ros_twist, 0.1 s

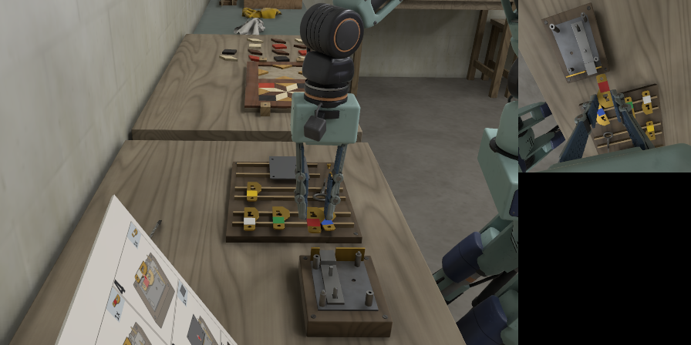R 430 325 97, 1 0 -100, 98 20 1, 29. Base. Camera 376 1044 520, 18 -87 -46, -98 -21 1

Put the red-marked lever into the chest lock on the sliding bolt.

twist: {linear: {x: -0.094, y: 0.212, z: -0.001}, angular: {x: 0.00, y: 0.00, z: 0.00}}
gripper: {position: 0.020}
cmd_vel: {linear: {x: 0.000, y: 0.000}, angular: {z: 0.00}}
